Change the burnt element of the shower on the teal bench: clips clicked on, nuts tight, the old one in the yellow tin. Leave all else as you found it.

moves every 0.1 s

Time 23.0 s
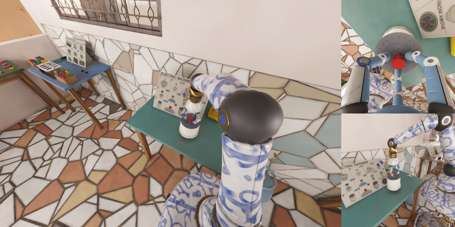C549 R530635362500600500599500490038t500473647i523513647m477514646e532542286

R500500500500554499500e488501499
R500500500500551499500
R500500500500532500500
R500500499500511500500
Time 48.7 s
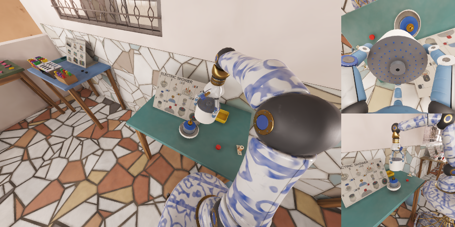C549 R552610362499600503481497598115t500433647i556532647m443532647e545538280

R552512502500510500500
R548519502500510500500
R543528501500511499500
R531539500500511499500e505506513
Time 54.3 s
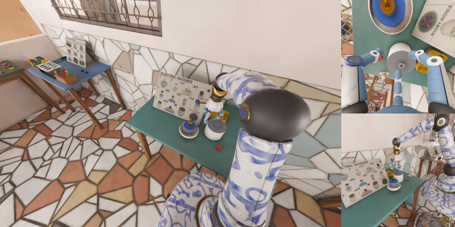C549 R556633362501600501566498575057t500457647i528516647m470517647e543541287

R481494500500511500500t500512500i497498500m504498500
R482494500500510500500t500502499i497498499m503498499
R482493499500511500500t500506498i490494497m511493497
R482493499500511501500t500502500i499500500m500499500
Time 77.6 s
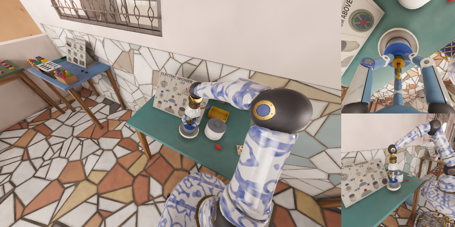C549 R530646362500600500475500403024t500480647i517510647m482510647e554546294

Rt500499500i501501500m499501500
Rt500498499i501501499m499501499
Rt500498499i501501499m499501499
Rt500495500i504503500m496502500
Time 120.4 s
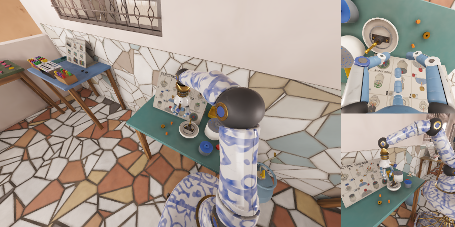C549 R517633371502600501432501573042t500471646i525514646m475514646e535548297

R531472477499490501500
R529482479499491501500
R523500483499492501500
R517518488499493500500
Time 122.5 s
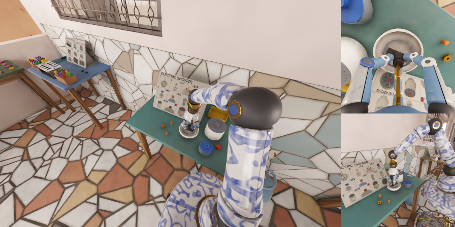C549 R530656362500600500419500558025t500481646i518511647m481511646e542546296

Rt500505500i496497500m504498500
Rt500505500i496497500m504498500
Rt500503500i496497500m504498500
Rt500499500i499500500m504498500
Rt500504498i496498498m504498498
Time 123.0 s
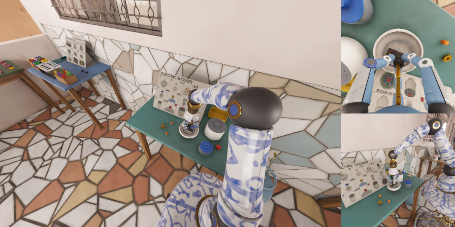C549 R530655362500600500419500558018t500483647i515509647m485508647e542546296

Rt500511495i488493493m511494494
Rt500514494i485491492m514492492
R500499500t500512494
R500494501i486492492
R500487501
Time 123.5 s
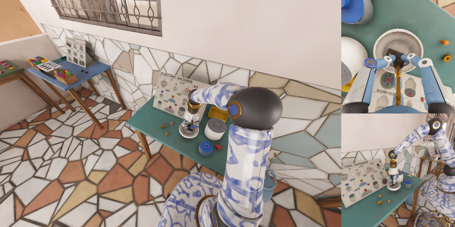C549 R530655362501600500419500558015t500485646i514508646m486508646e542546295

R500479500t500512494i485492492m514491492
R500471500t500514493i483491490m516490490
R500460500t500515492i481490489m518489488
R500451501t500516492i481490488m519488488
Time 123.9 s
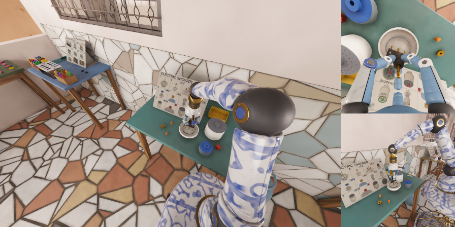C549 R530643362500600500419500558015t500485646i514507646m486508646e542543290

R500448500
R502452501
R511463507500501500500
R522477514500502500500
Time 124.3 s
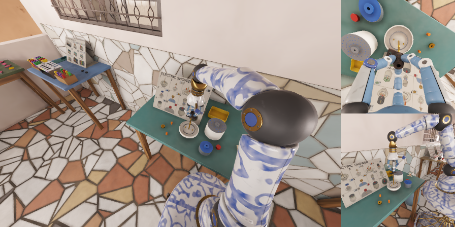C549 R531623363500600501419500559015t500486646i514507646m486508646e543540285

R534494522500502500500
R541506527501502500500t500513494i484492491m516490490
R545513529501503500500t500512494i486493492m514491491
R545515528501503500500t500513493i484492491m516490490
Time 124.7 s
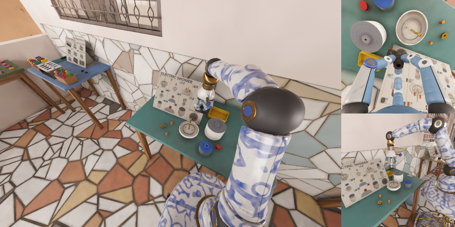C549 R548624373500600501421499561015t500485646i514508646m486508646e548545293

R545515529502503500500t500515492i482491489m518489488
R546515529502503499500t500516492i481490489m519488488
R546515529502503499500
R546516530502503499500
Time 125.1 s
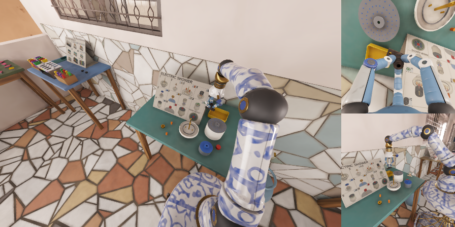C549 R567630386500600503424499565015t500486646i513508646m486508646e556554304

R545516529502504499500
R544518528502504500500
R541524526502503500500
R536532523502503499500
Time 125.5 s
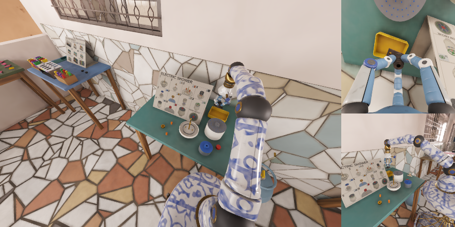C549 R586639398501600504427498568015t500486646i513508646m486508646e564571317

R525538517502503499500
R516541511502502499500
R508534506502502499500
R503525502
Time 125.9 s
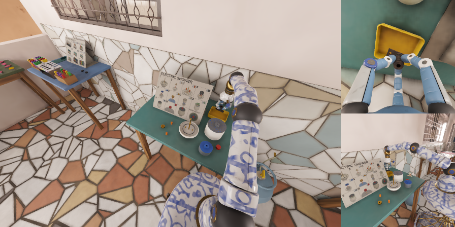C549 R594655403502600505429497571015t500486646i513508646m486508646e569583322

R500513500
hold
Rt500510495i487493493m514491492
hold
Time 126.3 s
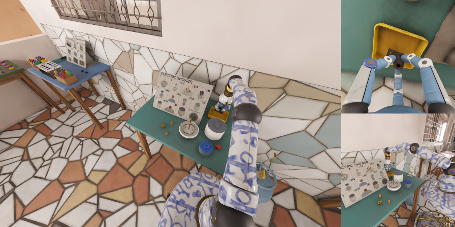C549 R594658403502600506430497571015t500486646i514508646m486508646e569584322

R500501500
R500506500t500511495
R500512500
R500516500
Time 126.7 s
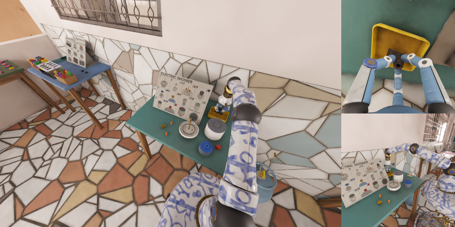C549 R594662403502600506430497571015t500485646i514508646m485508646e569585322

R500517500
R500514499
R500511500
R500508500
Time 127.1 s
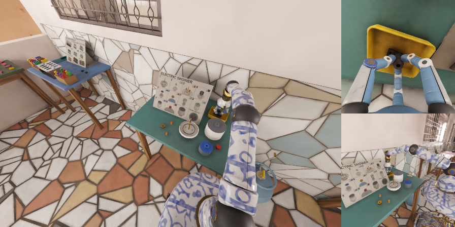C549 R594668403502600506430497571015t500485646i514508646m485508646e569587323

R500507500501500500500
hold
Rt500512494m516491491
Rt500513493i485491491m518489489
Rt500515493i483490490m519488488
Rt500511495i486492493m516490491
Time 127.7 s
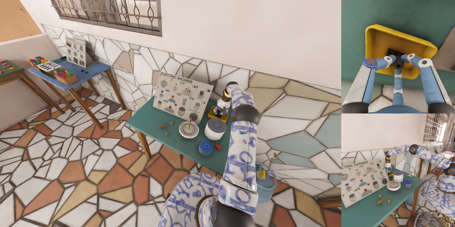C549 R594669403502600507430497571015t500486646i513508646m485508646e569587323

Rt500504499i495497498m506497498
Rt500499500i501500500m499500500
Rt500499500i501501500m499501500
Rt500498500i502501500m499501500
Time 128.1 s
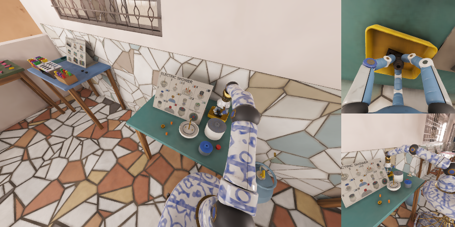C549 R594669403502600507430497571019t500484646i515509646m483510647e569587323

Rt500498500i502501500m499501500
Rt500493500i505503500m496502499
Rt500488500i509505500m491505499
Rm493504500
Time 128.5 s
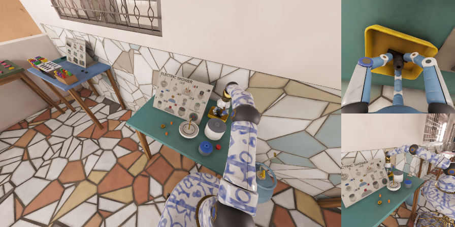C549 R594669403502600507430497571034t500475647i521512646m478513646e569587323

hold
hold
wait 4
R500499500
R500498500
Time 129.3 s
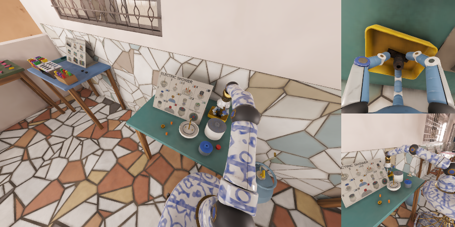C549 R594669403502600507430497571041t500471647i525514646m476514647e569587323

R500494500
R500488500
R500480499
R502475497
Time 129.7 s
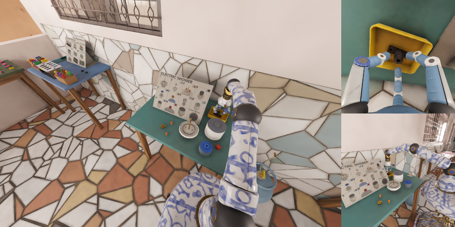C549 R594662403502600507430497571041t500471647i525514646m476514647e569584322

R509476488499501500500
R517480477
R523488466499501501500
R525496458498501501500
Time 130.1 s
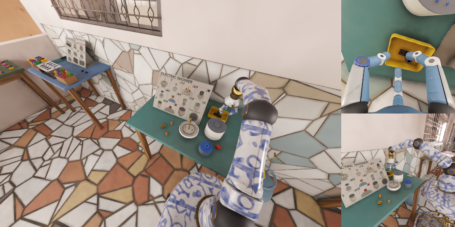C549 R602656391502600506431497572041t500471647i525514646m475514647e572574316

R525502453
R522504452498501500500e505472475
R518504451498501500500
R515503450498501500500
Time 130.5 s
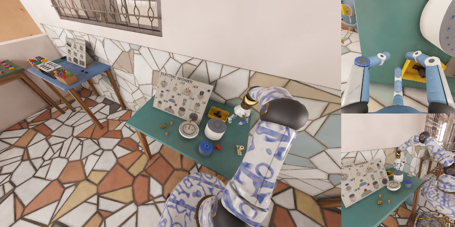C549 R611658370502600504432498573041t500471647i525514646m475514647e575562304

R512503448498501501500
R508504449498501501500
R504505449497501501500
R501504448
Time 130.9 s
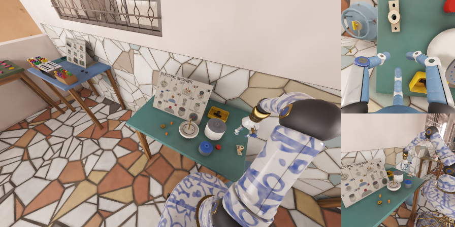C549 R613660348501600502433499574041t500471647i525514646m475514647e575552292

R498503452498501500500
R496503457498501500500
R495502467498501501500
R496501476
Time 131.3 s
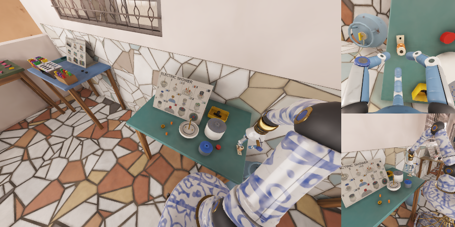C549 R612661331500600501434499575041t500471647i525514646m475514647e573545283

R498501488
hold
hold
hold
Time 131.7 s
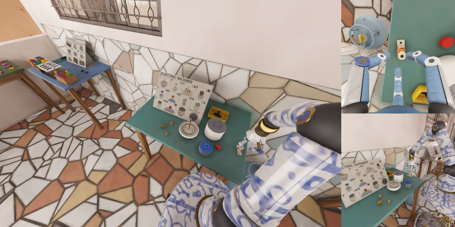C549 R611661329500600500434500575041t500471647i525514646m475514647e572545281

R496499500500498500500
R493500501500497500500
R493507501500495500500
R496516501500494500500
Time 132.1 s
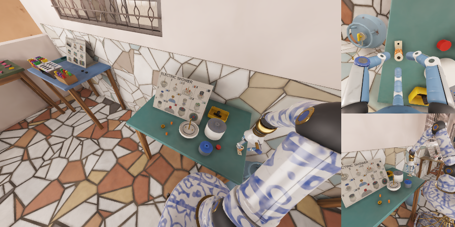C549 R609663329500600500430500571041t500471647i525514646m475514647e572545282

R499520500500496500500
R499517500500498500500
R500509500
R500503500
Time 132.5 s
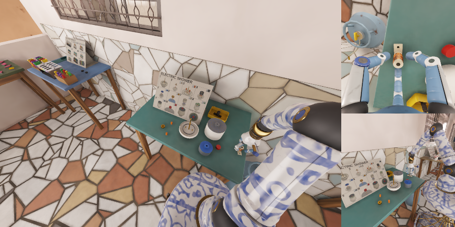C549 R609669329500600500428500569041t500471647i525514646m475514647e575547285

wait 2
Rt500503500i498499500m502499500
Rt500505500i496498500m504498500
Rt500505500
Rt500505500i496498500m504498500
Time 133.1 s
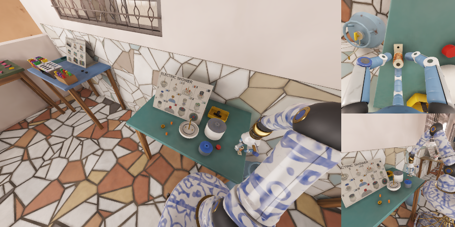C549 R609669329500600500428500569034t500476647i522513646m478513647e575547285

Rt500505500i496498500m504497500
Rt500505500i496498500m504497500
Rt500505500i496498500m504497500
Rt500505500i496498500m505498500
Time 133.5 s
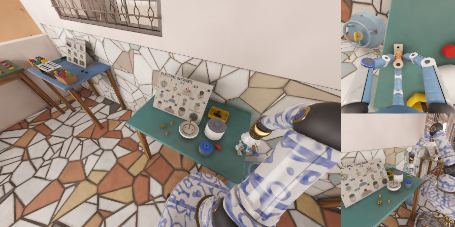C549 R609669329500600500428500569023t500482647i517510646m483510647e575547285

Rt500505500i496498500m505498500
Rt500503500i496497500m505498500
Rt500503499i497498499m504497498
Rt500509495i489493494m512493493
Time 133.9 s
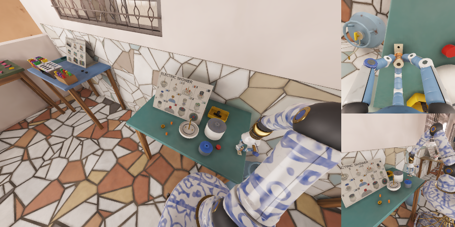C549 R609669329500600500428500569018t500484647i515509647m485509648e575547285

Rt500515492i482490489m519489488
Rt500516491i480489487m520488487
R500499500t500513493i483490490m516491490
R500494500t500510495i487492492m513493492
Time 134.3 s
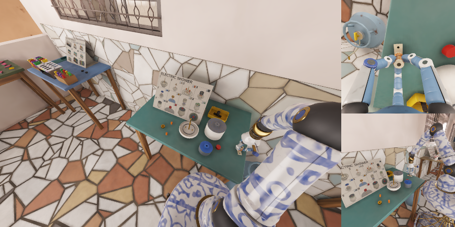C549 R609669329500600500428500569015t500486646i514509646m486507646e575547285

R500488500500499500500
R499481500500496500500i486492492m513493493
R498473501500492500500
R492464503500487500500
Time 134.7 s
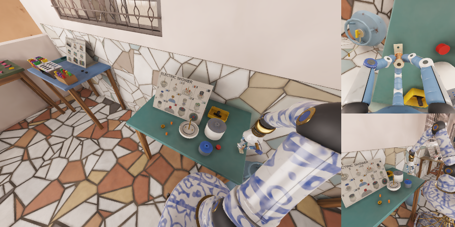C549 R608661329500600500424500565015t500486646i515509646m487508646e572544281

R485459506500484500500i485491491m514492492
R476461510500483500500t500512494i483490490m516491491
R467466513499483500500t500514493i481489489m518490490
R461474516499483500500t500515492i480489488m519490489
